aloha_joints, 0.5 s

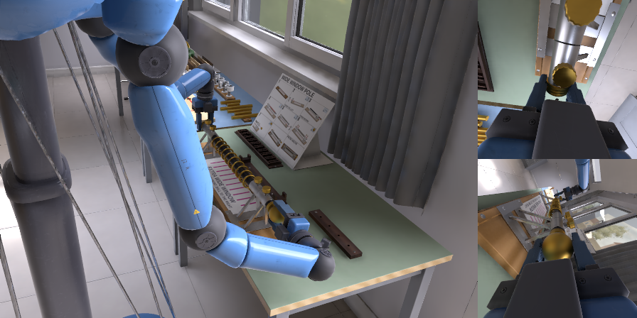R joints 14 7 61 87 -98 168, 455 -80 112, 10 99 0, 17 -2 99, 51. L joints 39 37 57 0 -94 -134, 519 569 109, -1 0 -100, -100 10 0, 38. Torso joints 696. Base. Camera -114 -860 781, 43 77 -46, 88 -47 4
[0.677, 0.637, 0.995, 0.000, -1.638, -2.347, 0.40, 0.243, 0.123, 1.065, 1.520, -1.702, 2.929, 0.54, 0.696, 0.000, 0.000, 0.000]

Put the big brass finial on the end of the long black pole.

[0.679, 0.639, 0.993, 0.001, -1.637, -2.348, 0.30, 0.243, 0.122, 1.066, 1.519, -1.702, 2.931, 0.70, 0.696, 0.000, 0.000, 0.000]
